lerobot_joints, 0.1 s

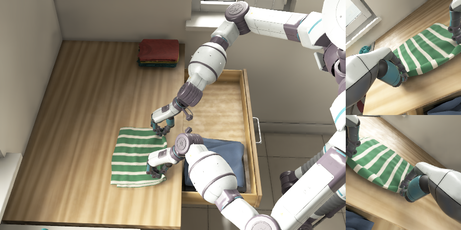R joints 84 49 -92 106 30 -61 77, 705 -180 147, -1 0 -100, 100 -3 -1, 0, tips 23 54 151, 31 70 154, 6 65 152. L joints 69 33 -71 102 23 -74 66, 715 42 146, -2 0 -100, -100 3 2, 0, tips 23 -53 151, 30 -72 154, 7 -66 152. Torso joints 495. Base. Camera 682 1061 1618, -1 -67 -74, -100 1 1
{"right_j1.pos": 84.5, "right_j2.pos": 49.0, "right_j3.pos": -92.1, "right_j4.pos": 106.3, "right_j5.pos": 29.7, "right_j6.pos": -61.4, "right_j7.pos": 77.0, "right_grip.pos": 0, "right_thumb_x.pos": 22.9, "right_thumb_y.pos": 53.6, "right_thumb_z.pos": 150.5, "right_index_x.pos": 30.5, "right_index_y.pos": 69.9, "right_index_z.pos": 153.6, "right_middle_x.pos": 5.5, "right_middle_y.pos": 65.4, "right_middle_z.pos": 151.9, "left_j1.pos": 69.1, "left_j2.pos": 33.2, "left_j3.pos": -71.3, "left_j4.pos": 101.7, "left_j5.pos": 23.0, "left_j6.pos": -73.8, "left_j7.pos": 65.7, "left_grip.pos": 0, "left_thumb_x.pos": 23.4, "left_thumb_y.pos": -53.0, "left_thumb_z.pos": 151.2, "left_index_x.pos": 29.6, "left_index_y.pos": -72.0, "left_index_z.pos": 154.1, "left_middle_x.pos": 6.5, "left_middle_y.pos": -65.9, "left_middle_z.pos": 151.8, "t1.pos": 495.2, "forward.pos": 0.0, "left.pos": 0.0, "turn_left.pos": 0.0}

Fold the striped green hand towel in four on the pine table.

{"right_j1.pos": 81.7, "right_j2.pos": 50.0, "right_j3.pos": -91.7, "right_j4.pos": 108.8, "right_j5.pos": 20.1, "right_j6.pos": -61.4, "right_j7.pos": 82.0, "right_grip.pos": 0, "right_thumb_x.pos": 24.8, "right_thumb_y.pos": 77.2, "right_thumb_z.pos": 139.6, "right_index_x.pos": 29.2, "right_index_y.pos": 50.9, "right_index_z.pos": 145.4, "right_middle_x.pos": 6.0, "right_middle_y.pos": 60.5, "right_middle_z.pos": 149.4, "left_j1.pos": 66.9, "left_j2.pos": 34.1, "left_j3.pos": -71.9, "left_j4.pos": 104.2, "left_j5.pos": 15.1, "left_j6.pos": -72.0, "left_j7.pos": 69.1, "left_grip.pos": 0, "left_thumb_x.pos": 25.6, "left_thumb_y.pos": -78.8, "left_thumb_z.pos": 139.1, "left_index_x.pos": 29.0, "left_index_y.pos": -51.7, "left_index_z.pos": 145.9, "left_middle_x.pos": 6.2, "left_middle_y.pos": -61.9, "left_middle_z.pos": 149.9, "t1.pos": 495.3, "forward.pos": 0.0, "left.pos": -0.1, "turn_left.pos": 0.0}
